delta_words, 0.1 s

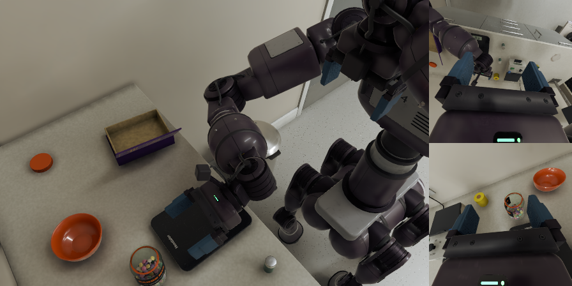R -59 639 279, -81 28 -51, -50 11 86, 94. L 234 399 416, 0 100 0, 61 0 -79, 94. Camera 841, 0 79 61, 100 0 0

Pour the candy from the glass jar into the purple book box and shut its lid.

R left 3 down 21 near 13 tipaway 2 cw 9 tipright 2 L right 0
